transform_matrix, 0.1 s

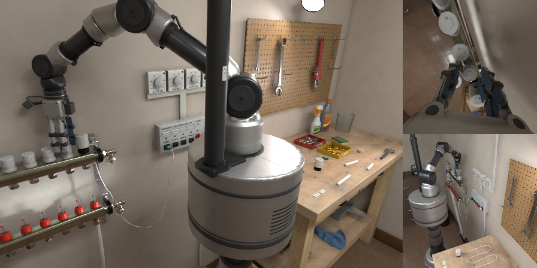R 450 406 335, 0 0 -100, 83 -55 0, 50. Camera -477 547 689, 73 -58 -36, -62 -79 2
matrix: 0.554 0.832 0.000 0.450 0.832 -0.554 -0.001 0.406 0.000 0.000 -1.000 0.335; gripper: 0.050

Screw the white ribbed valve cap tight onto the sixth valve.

matrix: 0.525 0.851 0.000 0.444 0.851 -0.525 -0.001 0.403 0.000 0.000 -1.000 0.382
